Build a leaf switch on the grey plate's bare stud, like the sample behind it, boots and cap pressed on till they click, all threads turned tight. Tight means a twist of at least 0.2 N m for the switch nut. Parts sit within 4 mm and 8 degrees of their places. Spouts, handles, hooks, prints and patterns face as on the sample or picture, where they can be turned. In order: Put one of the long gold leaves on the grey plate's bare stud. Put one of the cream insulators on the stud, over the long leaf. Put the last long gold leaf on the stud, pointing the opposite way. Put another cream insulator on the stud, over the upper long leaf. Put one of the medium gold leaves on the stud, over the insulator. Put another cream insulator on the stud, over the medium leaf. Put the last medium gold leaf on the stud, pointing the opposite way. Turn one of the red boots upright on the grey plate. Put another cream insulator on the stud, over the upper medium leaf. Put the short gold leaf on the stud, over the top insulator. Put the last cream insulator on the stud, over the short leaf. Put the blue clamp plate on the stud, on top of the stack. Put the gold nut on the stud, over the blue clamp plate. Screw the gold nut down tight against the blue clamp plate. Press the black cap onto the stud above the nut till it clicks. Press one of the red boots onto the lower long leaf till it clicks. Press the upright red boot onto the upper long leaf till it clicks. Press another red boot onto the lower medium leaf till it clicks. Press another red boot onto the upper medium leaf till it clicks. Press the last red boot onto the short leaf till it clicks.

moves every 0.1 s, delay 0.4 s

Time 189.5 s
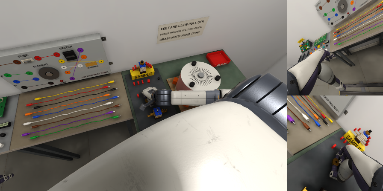C561 R504685344500600500448500586009t517529606i519563607m506543571r490540562l479539556e593606306 L381649236500600500556500417096t515512623i521394624m504394625r487393622l472396602e381546154 E466560

R501490499500499500500
R501482498500496500500m500500497r500501498l500501498e508486510
R502480497500482500500e512472519
R502482496500468500500e514460527
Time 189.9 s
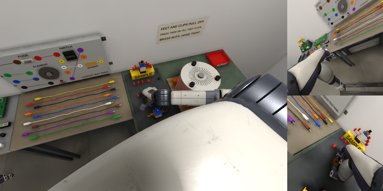C561 R504684344500600500448500586008t517530606i518563608m506544566r490540559l479539554e593606306 L381649236500600500556500417096t515512623i521394624m504394625r487393622l472396602e381546154 E466560

R503486496500460500500m500501499r500501499l500501499
R503489496500459500500
R503491497500464500500
R502493498500470500500m500501500r499502499
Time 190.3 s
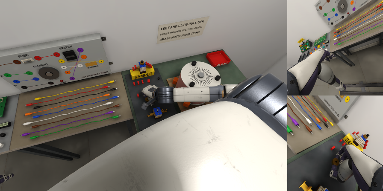C561 R504678343500600500434500575008t517530606i518563608m506544564r490541557l478540552e597595314 L381649236500600500556500417096t515512623i521394624m504394625r487393622l472396602e381546154 E466560

R502495498499474500500
R502495498499475500500
R503495498500475500500
R502495497500475500500
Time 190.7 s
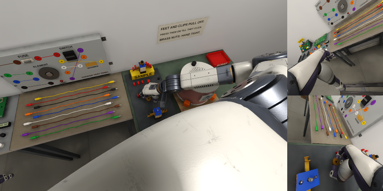C561 R505673341501600501403500524009t517530606i518563608m506545563r490542556l478541551e597580325 L381649236500600500556500417096t515512623i521394624m504394625r487393622l472396602e381546154 E466560

R502495495500473500500
R502494493499466500500
R503493493499460500500e487504509
R503492493499458501500
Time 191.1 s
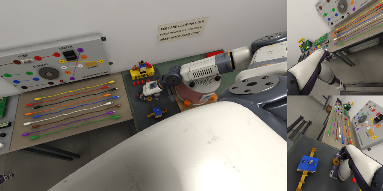C561 R506671340501600501400501492009t517530606i518563608m506545563r490543556l478541551e594574331 L381649235500600500556500417096t515512623i521394624m504394625r487393622l472396602e381546154 E466560

R503493492500457500500
R504494492500457500500
R505495492500456499500
R505495492500457499500e474505513
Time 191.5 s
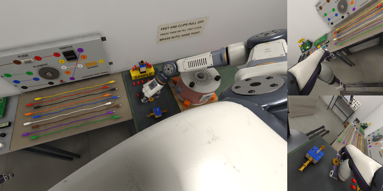C561 R508668338500600500418501443009t517530606i518563608m506545563r490543556l478541551e589576334 L381649236500600500556500417096t515512623i521394624m504394625r487393622l472396602e380546154 E466560

R504496492500457499500e474502513
R504496492500457499500
R505496491500457499500
R505496491500458500500
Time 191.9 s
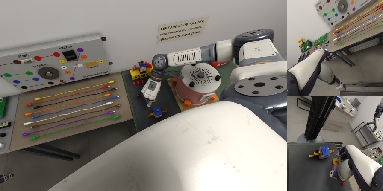C561 R509666334500600500468500405009t517530606i518563608m506545563r490543556l478541551e580578339 L381649236500600500556500417096t515512623i521394624m504394625r487393622l472396602e381546154 E466560

R505496491500458500500
R505497491501458499500e477497509
R505497491501457499500e478495509
R505497490500457499500e480497507
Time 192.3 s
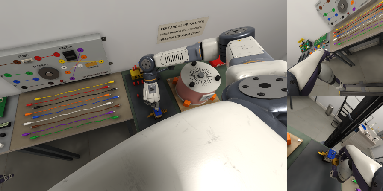C561 R512664330500600500531500405009t517530606i518563608m506545563r490543556l478541551e570580343 L381649236500600500556500417096t515512623i521394624m504394625r487393622l472396602e381546154 E466560

R506498489500461499500
R506501488500471500500
R506504489500483500500
R504503493500493500500
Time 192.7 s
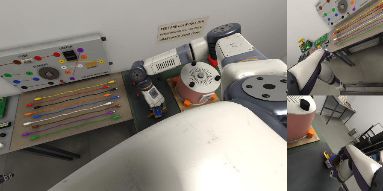C561 R514662327500600500581500442009t517530606i518563608m506545563r490543556l478541551e562579346 L381649236500600500556500417096t515512623i521394624m504394625r487393622l472396602e381546154 E466560

hold
hold
hold
hold
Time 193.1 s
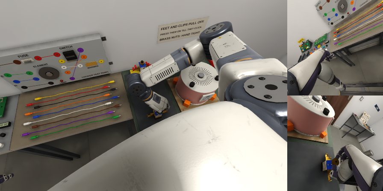C561 R516663322500600500597500476009t517530606i518563608m506545563r490543556l478541551e559580346 L381649236500600500556500417096t515512623i521394624m504394625r487393622l472396602e381546154 E466560

hold
R501501500
hold
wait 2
R499500499
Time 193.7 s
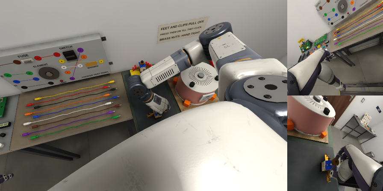C561 R516663322500600500597500476009t517530606i518563608m506545563r490543556l478541551e559580346 L381649236500600500556500417096t515512623i521394624m504394625r487393622l472396602e381546154 E466560

R498500498
R497501498500500499500
R498503499
R500505500
R500505500
R500505500
